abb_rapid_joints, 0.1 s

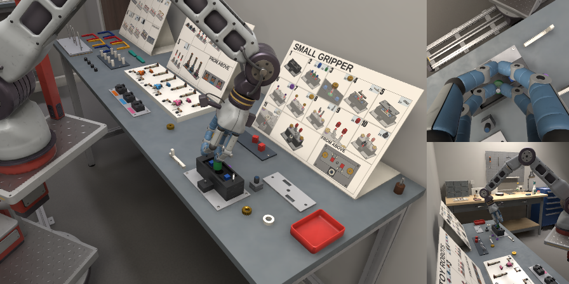R joints -22 40 94 -3 70 -95, 732 174 103, -37 -20 -91, -47 88 0, 0, tips 18 -5 146, 18 6 146, -18 10 147, -18 -9 147. Torso joints 439. Camera 1030 -471 619, -34 75 -56, 91 41 0
MoveAbsJ [-21.9,40.4,94.3,-2.8,70.4,-94.6], vmax, fine, tool0;
g_MoveTo 0.0;
Set_thumb [18.4,-4.9,145.7];
Set_index [18.4,6.2,145.8];
Set_middle [-18.4,9.6,146.6];
Set_ring [-18.4,-9.1,146.7];
Set_torso [439.3];

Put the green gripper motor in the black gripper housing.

MoveAbsJ [-21.8,40.7,94.0,-2.7,70.3,-94.5], vmax, fine, tool0;
Set_thumb [18.4,3.0,141.7];
Set_index [18.4,-6.5,139.7];
Set_middle [-18.4,-6.6,139.0];
Set_ring [-18.4,6.8,139.2];
